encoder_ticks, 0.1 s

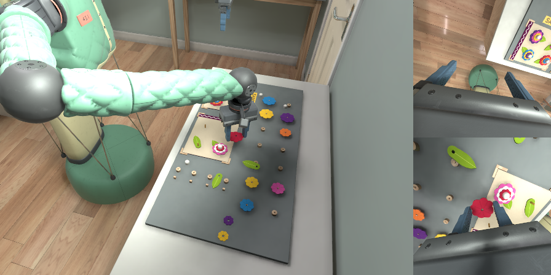R joints 106 52 -118 100 -84 73 106, 799 -339 61, 1 0 -100, -87 -49 0, 48. L joints 94 49 -84 118 -84 96 -110, 668 177 208, 0 0 -100, 0 -100 0, 110. Torso joints 581. Camera 838 -1006 739, -14 68 -72, 98 21 0
3254,2640,708,3188,1096,2880,3252,48,3117,2610,1092,3396,1093,3145,792,110,581

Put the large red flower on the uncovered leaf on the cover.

3279,2692,688,3280,1077,2876,3331,48,3117,2610,1092,3395,1094,3146,792,110,580
